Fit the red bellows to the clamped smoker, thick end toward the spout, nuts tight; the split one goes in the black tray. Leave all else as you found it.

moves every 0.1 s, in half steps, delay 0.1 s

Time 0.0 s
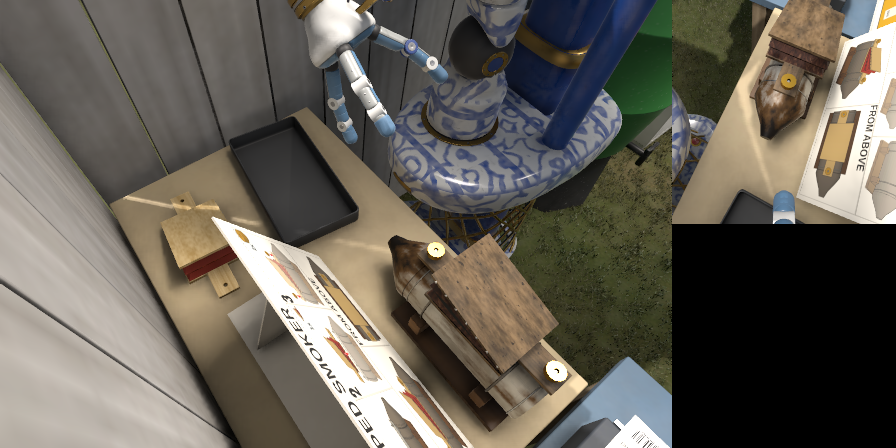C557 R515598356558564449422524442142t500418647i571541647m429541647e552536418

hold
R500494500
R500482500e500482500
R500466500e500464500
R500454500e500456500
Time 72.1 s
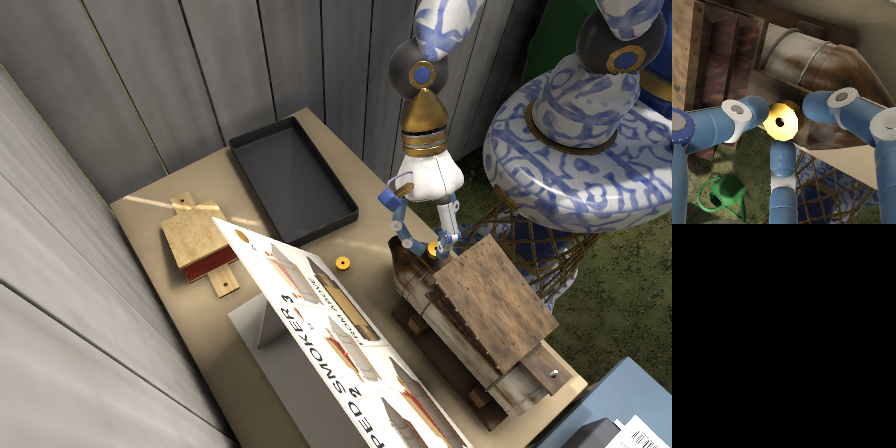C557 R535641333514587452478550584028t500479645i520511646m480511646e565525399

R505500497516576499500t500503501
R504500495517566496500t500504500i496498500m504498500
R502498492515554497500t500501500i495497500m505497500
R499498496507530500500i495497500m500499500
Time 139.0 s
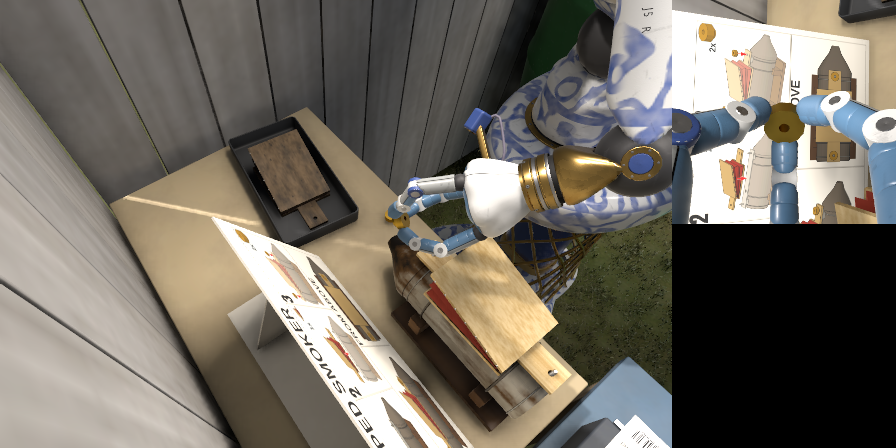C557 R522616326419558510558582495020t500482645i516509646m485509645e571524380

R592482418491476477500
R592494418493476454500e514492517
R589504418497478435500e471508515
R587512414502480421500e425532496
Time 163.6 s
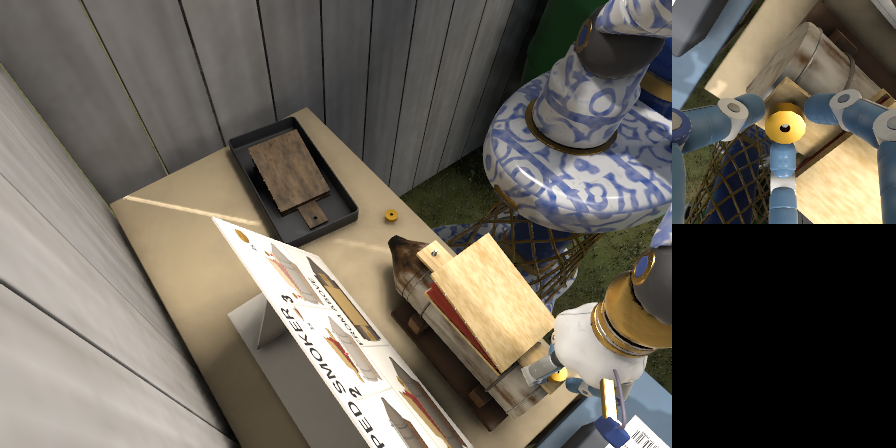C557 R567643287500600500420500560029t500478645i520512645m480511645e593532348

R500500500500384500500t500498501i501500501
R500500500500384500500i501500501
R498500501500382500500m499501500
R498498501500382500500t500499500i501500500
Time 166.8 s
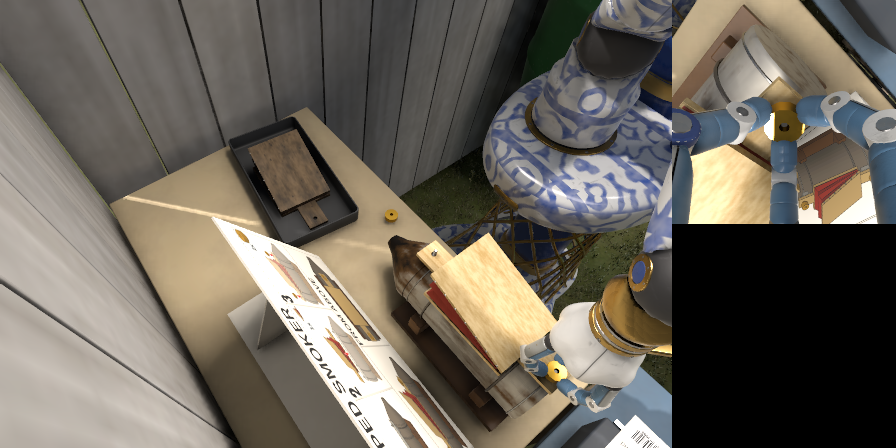C557 R567643287500600500428500430019t500483645i516508645m485509645e584532351

R500498500502610499500
R500498500502610499500
R500498500500610500500
R500498500500608500500
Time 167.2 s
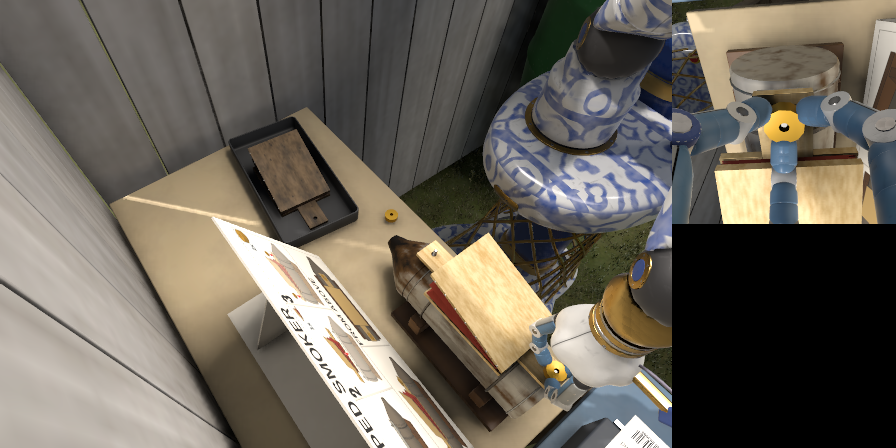C557 R567643287501600501400501507019t500483645i515509645m485509645e590532349

R500498500500608500500
R500498500500610500500
R500498500500610500500
R500498500502608499500
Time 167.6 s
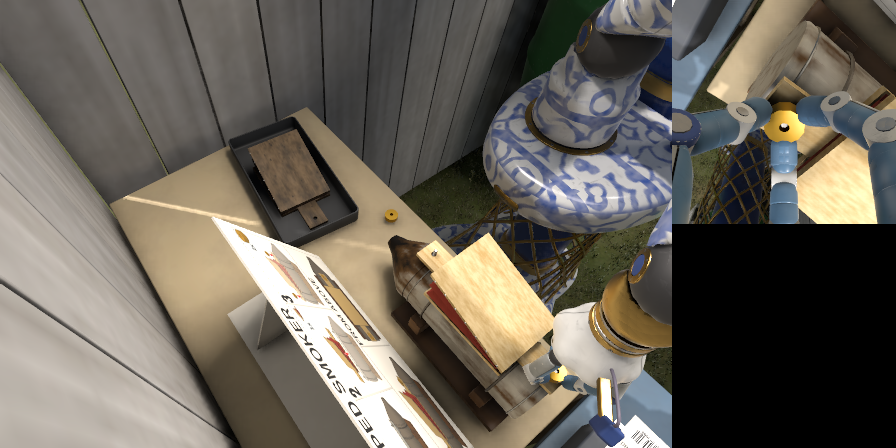C557 R567643287500600500438500579019t500483645i516509645m485509645e595532348

R500498500502602499500t500513494i481492490m517489490
R500498500500564500500t500505498i493498497m506496497
R500498500500522500500t500499500i499501500m499499500
Rt500499500i500502500m498499500
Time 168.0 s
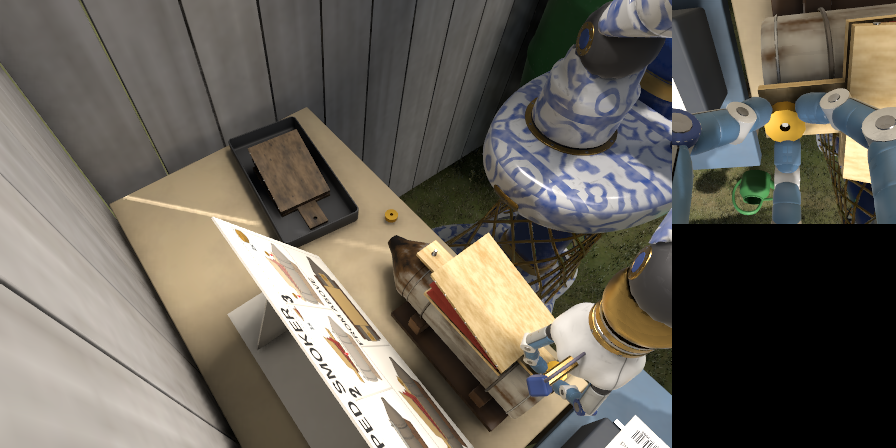C557 R567643287501600500502500600020t500482645i517507646m486511645e600533346

Rt500498500i500503500m497499500
Rt500498500i501503500m497499500
Rt500495500i504504500m495501500
Rt500494500i505504500m494502500
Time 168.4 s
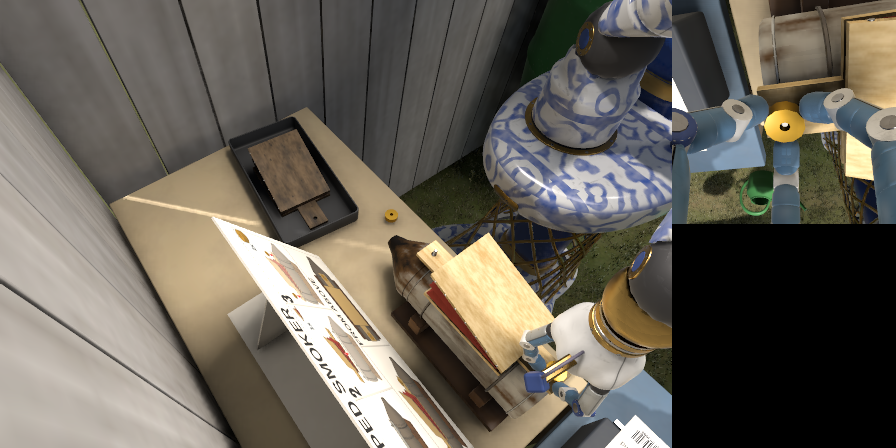C557 R567643287501600500503500600025t500480646i519510646m483511646e600533346

Rt500495501m495502501
Rt500497501
R500502500i501501501
Rt500499500
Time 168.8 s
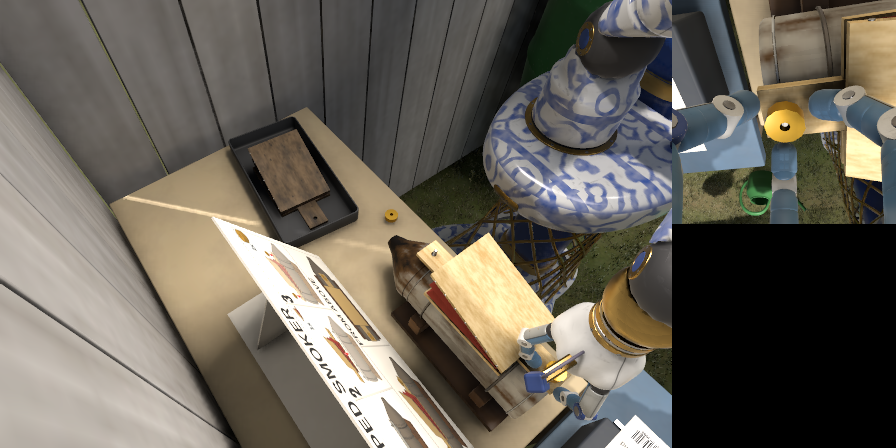C557 R567643287501600500503500600037t500474646i523513646m478513646e600533346

hold
Rm499500500
hold
R501492502t500497500i503502500m497502500
R499476503i504502500
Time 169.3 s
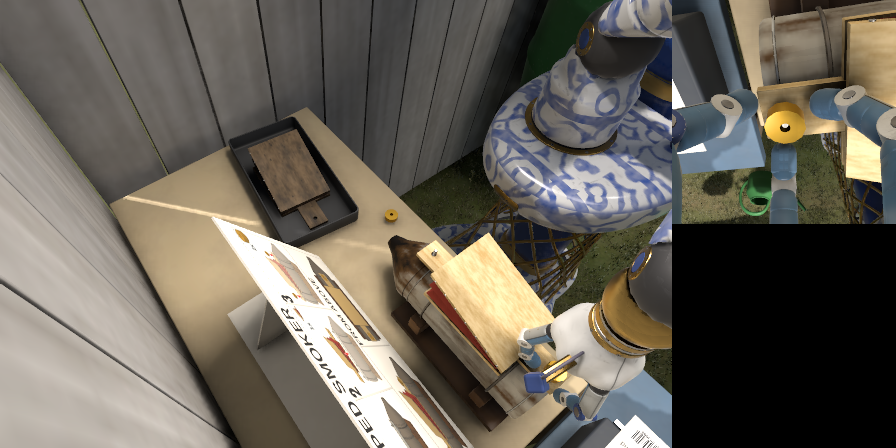C557 R567643287501600500503500600038t500473646i523513647m477513647e600533346

R498458504i503502500
R496444505500496500500
R489434522500490500500
R476428550498486501500
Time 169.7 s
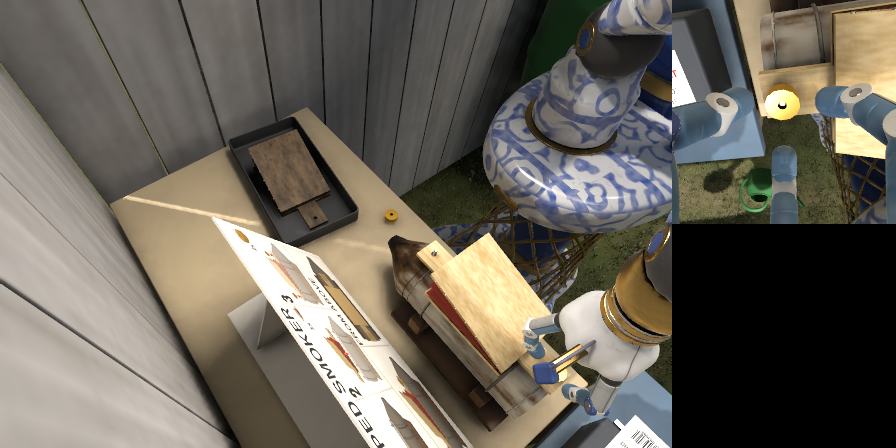C557 R567635288501600500502500600044t500470646i527515647m474515647e600530350

R462436579498480501500
R451456599500474500500i499500500
R445474608500472500500
R444488613498470501500
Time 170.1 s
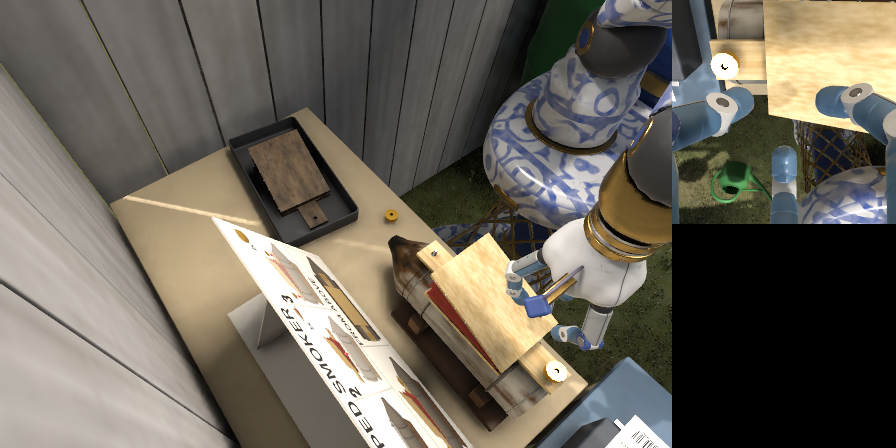C557 R559622303500600498487502599045t500470646i527516647m474515647e598522366

R445496615499466503500
R445504615501464502500
R444512613501464502500
R443520611499464503500
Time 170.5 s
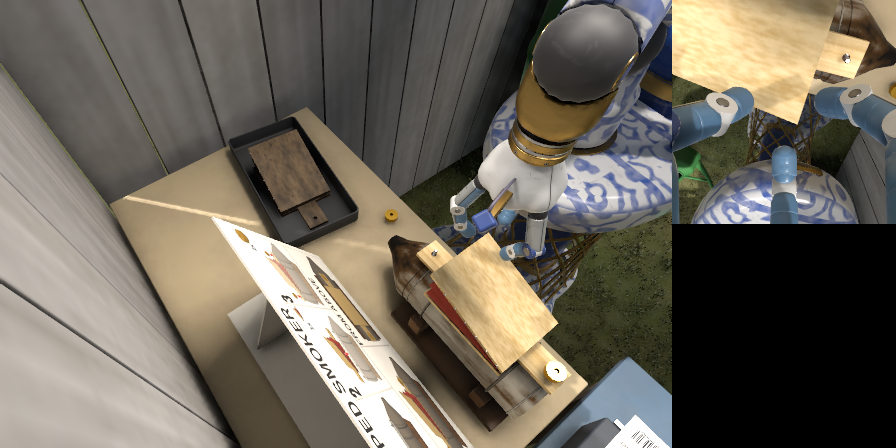C557 R547620328500600496463504593044t500470646i526516647m474515647e596517382

R446530609499464503500
R448542605499466503500
R450558597499466503500
R454576589498468504500
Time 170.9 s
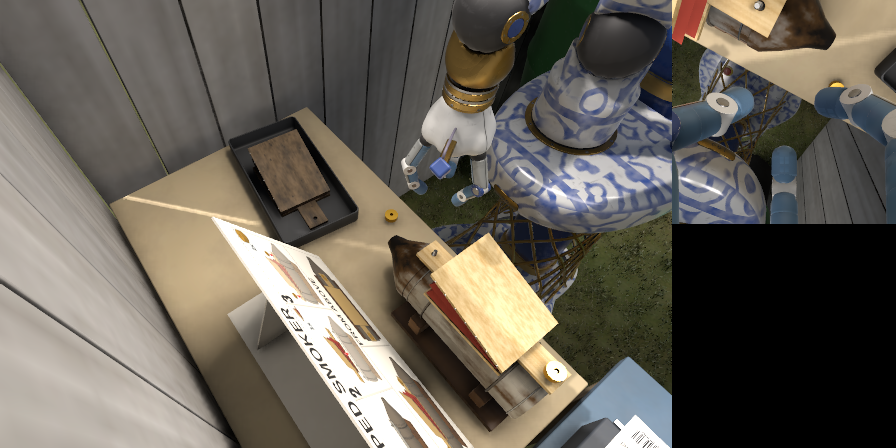C557 R535627352500600494439505579044t500470646i526516647m474515647e594517387

R461592575498470504500
R470604559501472504500
R479608541501476504500
R488604525499480503500
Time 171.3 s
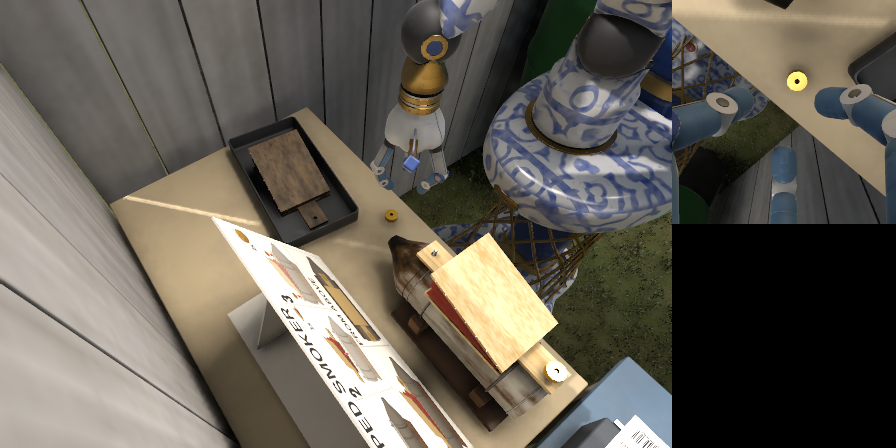C557 R527646368500600493422505563044t500470646i526516647m474515647e579522378

R493584514499486503500
R499558506499492503500
R501532502499496503500
hold
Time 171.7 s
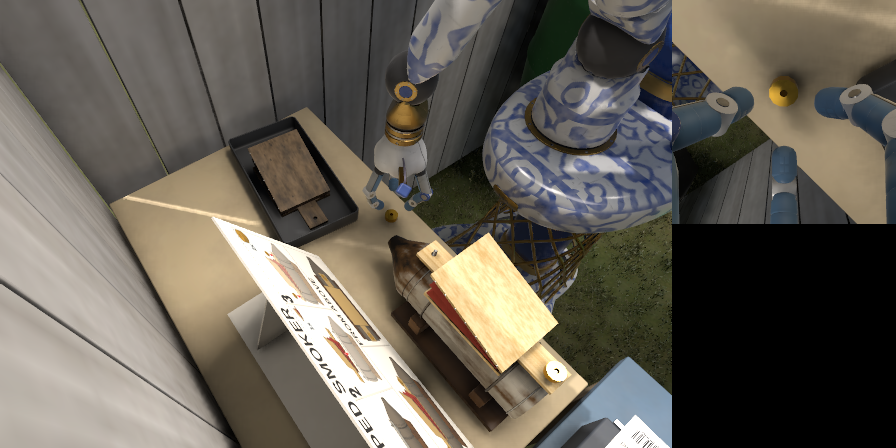C557 R525665372500600492416504553044t500470646i526516647m474515647e563530374

R500502500
hold
hold
R500514500t500501500i499499500m501499500
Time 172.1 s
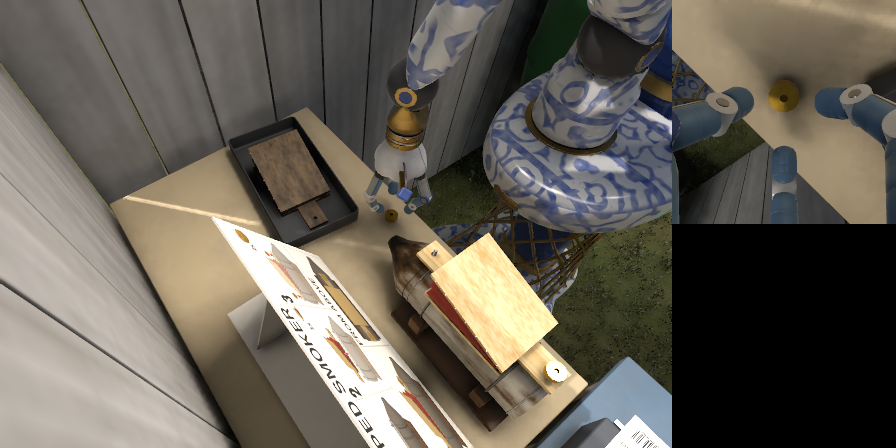C557 R525666372500600492415504553044t500470646i526516647m474515647e562530375

R501530502t500504499i494496498m506496498
R499538503t500502500i498498500m502499500
R501536502t500502499i497498499m503498499
R500532500t500506499i493496498m507496498
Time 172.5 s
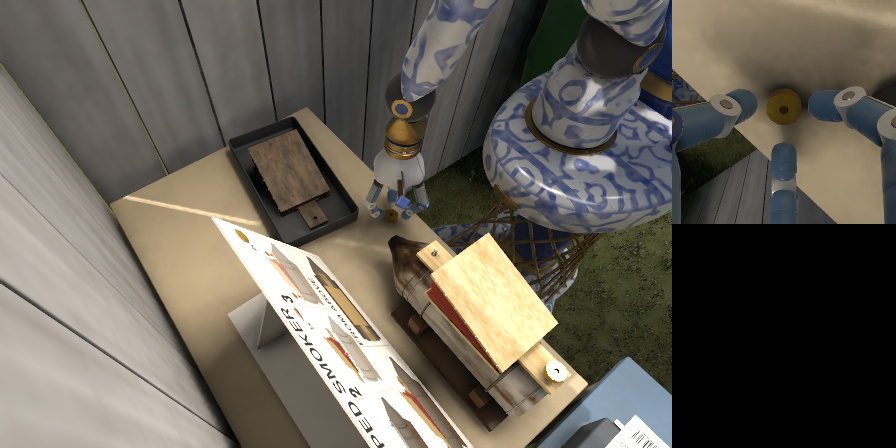C557 R525673372500600492415504553037t500473646i523513646m477513646e557534375

R500526500t500504501i497498501m503498501
R500514500t500508501i494496501m506496501
Rt500507501m504498501
Rt500505498i494496497m506496497
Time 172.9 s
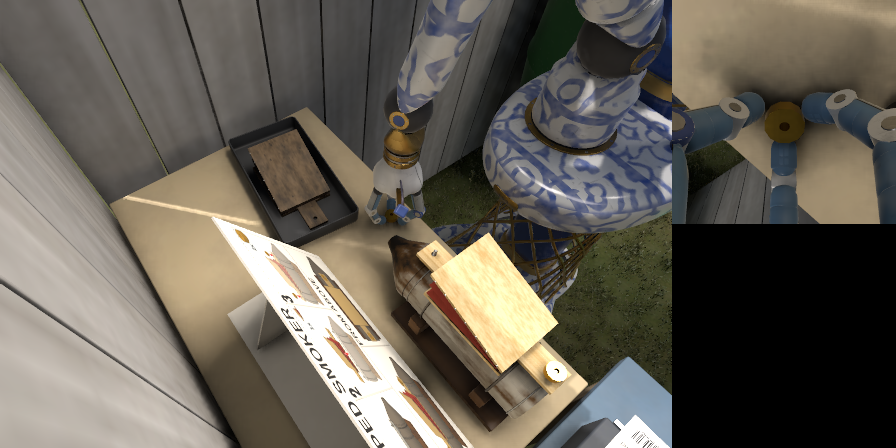C557 R525677372500600492415504553026t500479647i518510647m482510646e552537376

Rt500509496i487493494m512493494
Rt500511494i484491491m516491491
hold
R500496500
